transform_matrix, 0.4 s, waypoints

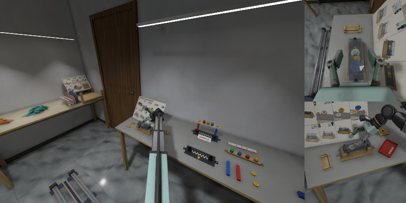R 596 -676 129, 77 -1 -64, -1 -100 0, 70. Camera 5 92 771, 49 -77 -40, -84 -54 0
matrix: 0.642 -0.006 0.767 0.596 -0.002 -1.000 -0.006 -0.676 0.767 0.003 -0.642 0.129; gripper: 0.070

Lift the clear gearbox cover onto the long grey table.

matrix: 0.645 -0.012 0.764 0.596 -0.010 -1.000 -0.008 -0.676 0.764 -0.003 -0.645 0.096
